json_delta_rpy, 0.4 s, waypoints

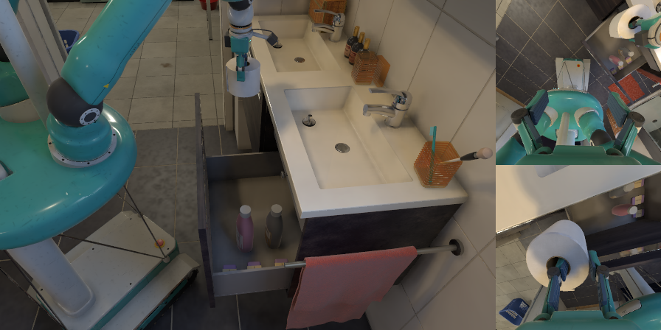R 550 -267 575, 5 0 -100, -87 -49 -5, 34. L 433 -68 823, 0 0 -100, 0 -100 0, 96. Camera -188 -846 1112, 56 42 -71, 61 -79 2

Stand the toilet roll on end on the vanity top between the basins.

{"right": {"position": {"x": 60.6, "y": -18.8, "z": 29.7}, "rotation": {"roll": 1.9, "pitch": -3.1, "yaw": -17.1}, "grip": 0.31}, "left": {"position": {"x": 0.0, "y": -1.0, "z": -0.5}}}
